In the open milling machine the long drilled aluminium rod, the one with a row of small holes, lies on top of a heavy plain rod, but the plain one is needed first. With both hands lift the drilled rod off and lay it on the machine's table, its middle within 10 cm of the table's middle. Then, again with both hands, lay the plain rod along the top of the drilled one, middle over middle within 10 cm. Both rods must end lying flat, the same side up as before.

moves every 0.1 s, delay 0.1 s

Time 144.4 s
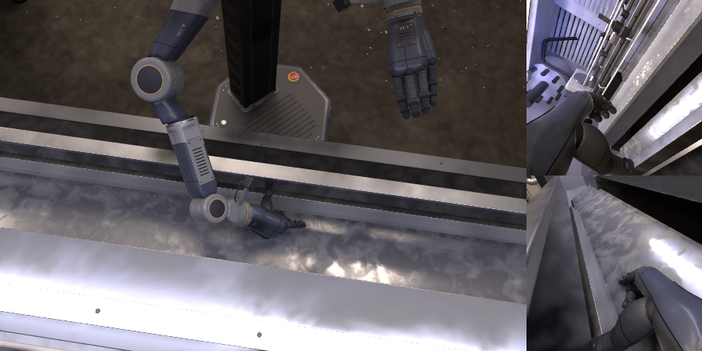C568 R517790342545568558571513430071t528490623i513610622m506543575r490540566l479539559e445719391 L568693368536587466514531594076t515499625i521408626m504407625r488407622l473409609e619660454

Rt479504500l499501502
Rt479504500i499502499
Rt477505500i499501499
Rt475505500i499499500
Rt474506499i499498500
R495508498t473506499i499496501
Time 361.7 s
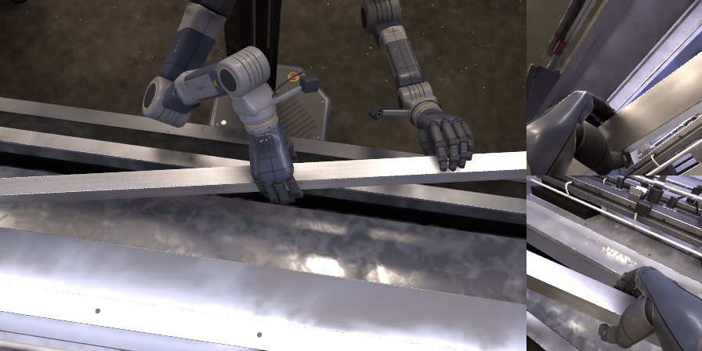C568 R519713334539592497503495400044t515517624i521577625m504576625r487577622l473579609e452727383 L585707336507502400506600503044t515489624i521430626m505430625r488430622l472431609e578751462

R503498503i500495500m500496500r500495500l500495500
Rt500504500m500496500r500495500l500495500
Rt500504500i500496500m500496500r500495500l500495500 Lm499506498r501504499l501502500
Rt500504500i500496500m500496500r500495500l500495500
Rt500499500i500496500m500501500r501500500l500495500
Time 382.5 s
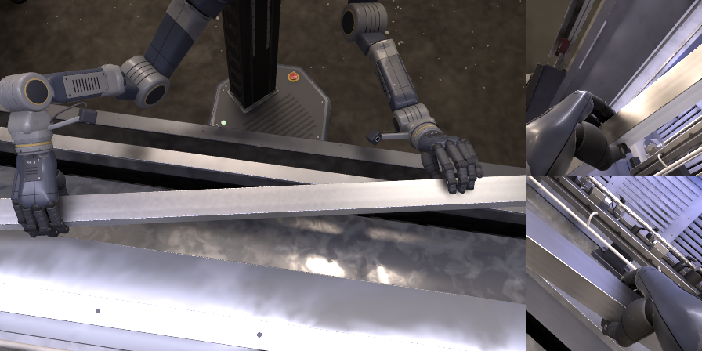C568 R407717314506593464509463407030t516525622i521571625m505569626r487570622l473585609e434732400 L587707324515498401503600498030t515476624i520432625m504431625r487431622l472412610e565741449

R501496504
R501497504 L501498504500500500500
R501497504 L501497504
R501496503499500500500
R501495504
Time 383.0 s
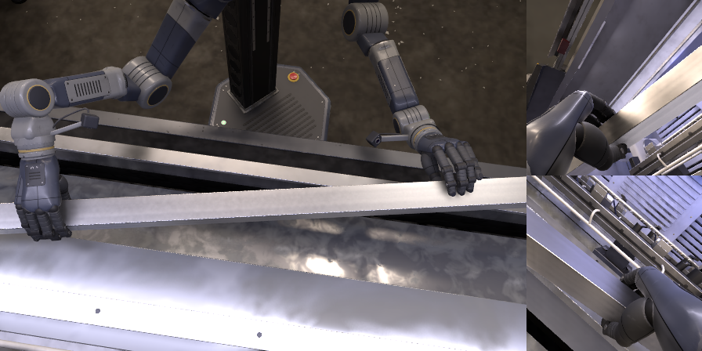C568 R408720313506593463508463408029t516526622i521571624m505569626r487570622l473585609e435734401 L587707324515498401504600499030t515476624i520432625m504431625r487431622l472412610e565741449

R501496504500500500500 L501496504
hold
hold
R500501503500500500500t502527492i499486497m500492497r500495499l500499500
Rt501509498i500495499m500497499r500498500
R500499504t500499500i500501500m500501500r500501500l500501500
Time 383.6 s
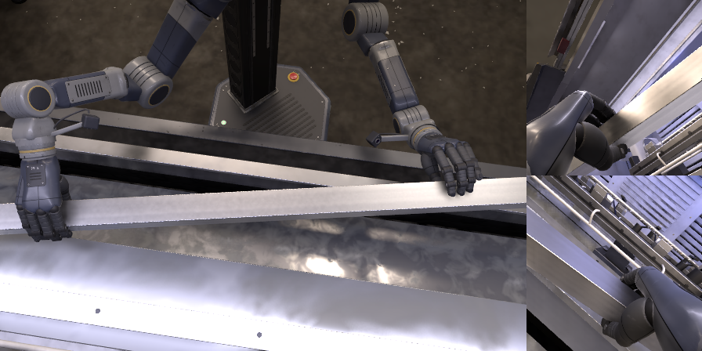C568 R408720313506592462508462408029t516526622i521571624m505569626r487570622l473585609e435734401 L588708324515499401503600499030t515477624i520433625m504432625r487432622l472412610e565741449

R500498504t500498500i500502500m500502500r500502500l500502500
R500498504t500498500i500503500m500503500r500504500l500506499
R500498504t500497500i500504500m500504500r500505500
R500498504t500486501i500513500m500514499r500513500l500507498
R501498503t499480501i500517500m500516499r500513499l500507497
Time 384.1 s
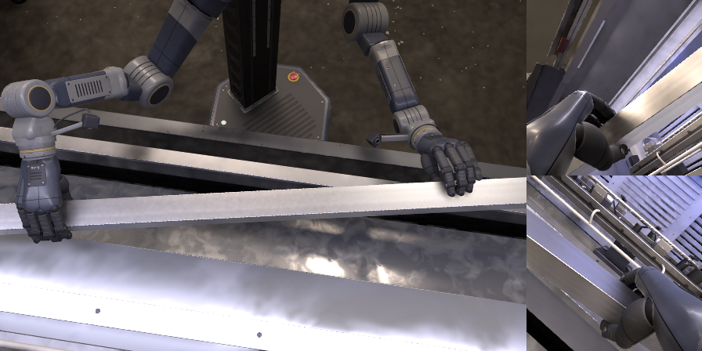C568 R408720313506593463508462408039t516521623i521576625m505574626r487575622l472591608e435734401 L588708324515498401503600499030t515478624i520433624m504432625r487433622l472412610e565741449

R504499503t499486501i500513500m500512499r500511499l500505498
R511498503501500500500t499495501i500503501l501500500
R525496504504501500500l500498501
R538493504508501500500l500496501
R545490504512500501500l500495502
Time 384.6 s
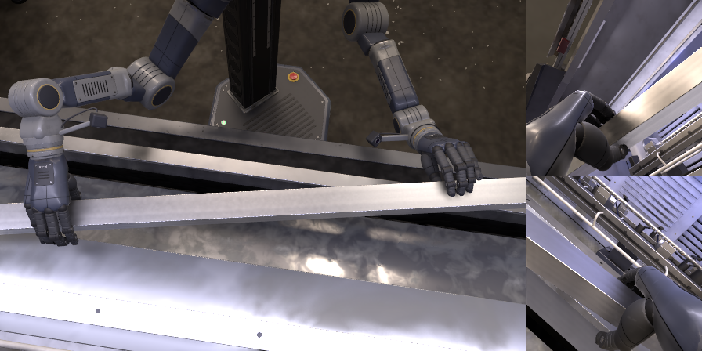C568 R416719314506594467507467406068t515506624i521589626m505588625r487588621l473594607e438735399 L588708324515498401503600499030t515478624i520433624m504432625r487433622l472412610e565741449

R548487504516500502500e502483482
R549487504518500501500e502477478
R549487504517500501500
R551489504513500501500m499500500
R553491504508500500500
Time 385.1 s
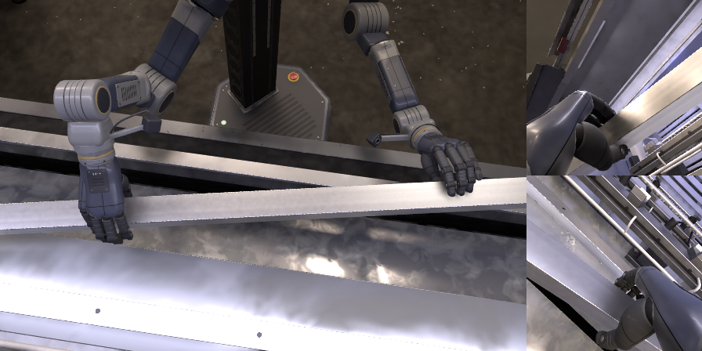C568 R443714316503600496507496400067t515506625i521588626m505588625r487588621l473590609e441725388 L588708324515498401503600499030t515478624i520433624m504432625r487433622l472412610e565741449

R553494505
R553497505501500499500
R552497505499500495500
R552497505496500491500
R551497506495500487500e521513499
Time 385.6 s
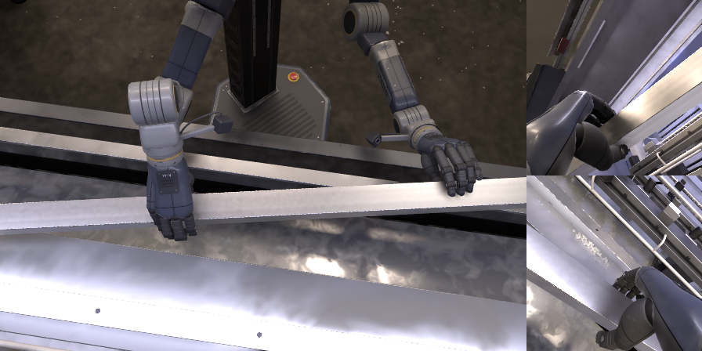C568 R473712318508600500507499400067t515506625i521588626m504588625r487588621l473590609e454727382 L588708324515498401503600499030t515478624i520433624m504432625r487433622l472412610e565741449

R550497506494500485500
R549498506494501484500 Lt505457481i500516495
R549498506494502483500
R550498505494502484500
R551498505495502486500t500503500i500498500m500496500r500495500l500497500
